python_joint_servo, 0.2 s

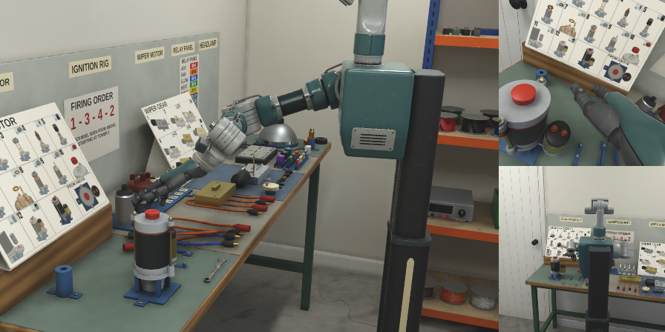R joints 70 -4 -86 92 30 -91 108, 492 249 150, 6 28 -96, 98 -19 0, 37, tips 68 91 83, 26 140 101, 5 146 109, -17 125 114, -39 97 103. Torso joints 784. Base. Camera 178 1515 656, 10 -95 -28, -99 -12 4
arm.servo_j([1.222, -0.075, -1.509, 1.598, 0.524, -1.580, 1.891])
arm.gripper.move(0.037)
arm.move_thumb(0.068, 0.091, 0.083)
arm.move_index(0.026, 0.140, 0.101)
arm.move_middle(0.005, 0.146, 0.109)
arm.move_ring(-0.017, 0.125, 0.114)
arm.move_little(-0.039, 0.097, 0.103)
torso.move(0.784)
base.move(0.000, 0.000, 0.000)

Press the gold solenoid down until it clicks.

arm.gripper.move(0.029)
arm.move_thumb(0.059, 0.100, 0.077)
arm.move_index(0.025, 0.137, 0.103)
arm.move_middle(0.004, 0.146, 0.109)
arm.move_ring(-0.017, 0.135, 0.106)
arm.move_little(-0.041, 0.118, 0.090)
